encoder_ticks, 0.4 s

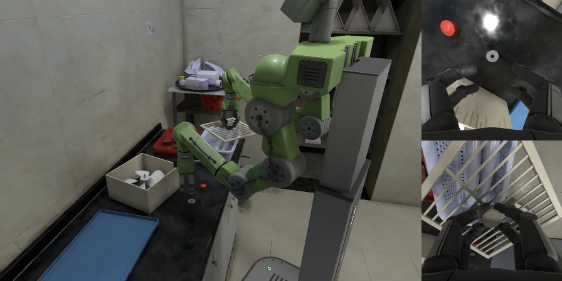R joints 10 -10 92 35 112 157 -108, 506 -273 195, 0 0 -100, -87 -50 0, 6, tips 20 -10 145, 18 12 145, -18 8 145, -18 -10 145. L joints -5 -21 58 79 114 155 71, 439 166 78, 0 0 -100, -67 74 0, 58, tips 18 43 145, 18 -31 133, -18 -30 132, -18 31 132. Torso joints 647. Base. Camera -237 934 788, 53 -73 -43, -81 -58 0
2163,1930,3091,2442,3327,3832,824,6,20,-10,145,18,12,145,-18,8,145,-18,-10,145,1991,1804,2710,2942,3346,3808,2861,58,18,43,145,18,-31,133,-18,-30,132,-18,31,132,647,0,0,2048

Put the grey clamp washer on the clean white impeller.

2163,1929,3093,2442,3327,3832,823,0,15,14,131,23,-29,114,-13,-28,117,-12,25,123,1991,1817,2659,2968,3378,3773,2883,38,18,27,134,18,-25,129,-18,-24,129,-18,24,129,647,0,0,2048
